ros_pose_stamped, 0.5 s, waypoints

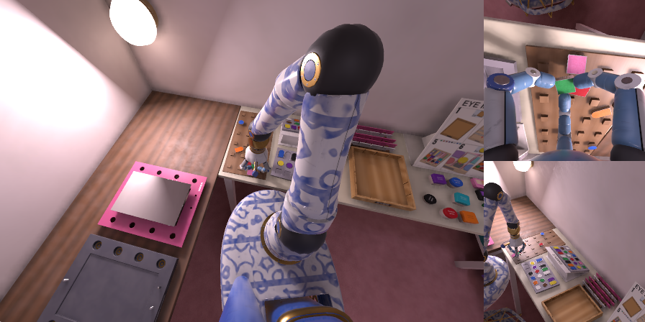R 357 57 32, 0 0 -100, 66 75 1, 26, tips 0 -22 132, 19 11 132, -16 10 132. Base. Camera 6 145 720, 49 -4 -87, -9 -100 0
pose: {position: {x: 0.3568, y: 0.0571, z: 0.0322}, orientation: {x: 0.351, y: 0.936, z: 0.003, w: 0.001}}
gripper: {position: 0.0261}
thumb: {thumb_x: 0.0000, thumb_y: -0.0223, thumb_z: 0.1321}
index: {index_x: 0.0185, index_y: 0.0111, index_z: 0.1322}
middle: {middle_x: -0.0165, middle_y: 0.0100, middle_z: 0.1323}
base: {forward: 0.0000, left: 0.0000, turn_left: 0.000}

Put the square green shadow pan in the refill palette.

pose: {position: {x: 0.3330, y: -0.0381, z: 0.0252}, orientation: {x: 0.488, y: 0.873, z: -0.001, w: 0.001}}
gripper: {position: 0.0116}
thumb: {thumb_x: 0.0000, thumb_y: -0.0169, thumb_z: 0.1297}
index: {index_x: 0.0131, index_y: 0.0050, index_z: 0.1287}
middle: {middle_x: -0.0113, middle_y: 0.0059, middle_z: 0.1287}
base: {forward: 0.0001, left: 0.0000, turn_left: 0.001}
